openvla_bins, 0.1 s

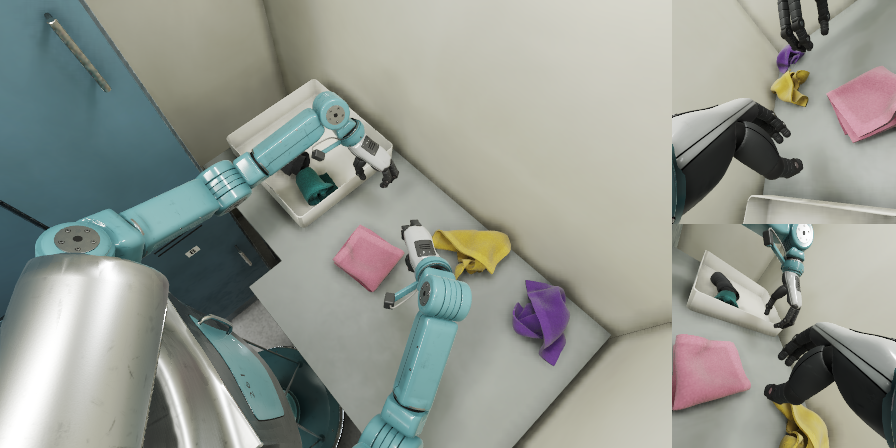R 160 56 834, 2 19 98, -6 -98 19, 44, tips 15 17 124, 21 76 125, 4 77 126. L 94 -112 952, 7 43 90, -93 -30 21, 38, tips 15 -20 124, 21 -73 125, 4 -73 125. Base. Camera 1744, -7 -43 -90

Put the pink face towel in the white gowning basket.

148 146 121 126 138 149 118 128 128 128 128 128 128 128 128 128 128 128 128 128 128 128 103 128 128 128 128 128 128 128 128 128 128 128 128
